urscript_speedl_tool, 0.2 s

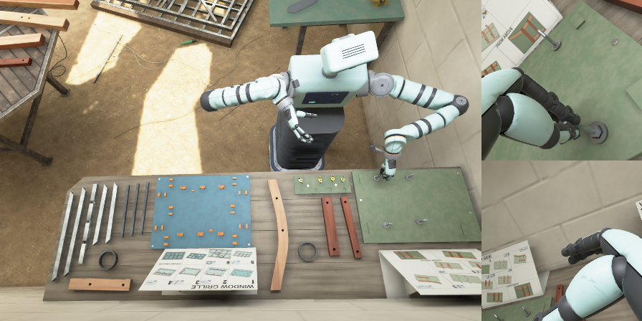R 216 865 452, 91 35 -24, -26 1 -97, 81, tips 13 -10 103, 18 89 104, 3 90 105. L 598 1212 381, 2 100 1, -16 -1 99, 0, tips 12 -32 105, 20 -41 105, 6 -47 105. Base. Camera 2136, -5 93 36, 100 5 0

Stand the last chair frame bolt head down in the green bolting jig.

speedl(in_tool([0.000, 0.000, 0.000, 0.00, 0.00, 0.00]), a=5) # right
rq_move(0) # right
set_thumb([0.000, 0.000, 0.000]) # right
set_index([0.000, 0.000, 0.000]) # right
set_middle([0.000, 0.000, 0.000]) # right
speedl(in_tool([0.001, 0.000, 0.014, 0.00, 0.00, 0.00]), a=5) # left
rq_move(255) # left
set_thumb([0.000, 0.000, 0.000]) # left
set_index([0.000, 0.000, 0.000]) # left
set_middle([0.000, 0.000, 0.000]) # left
set_base([0.000, 0.000, 0.00])
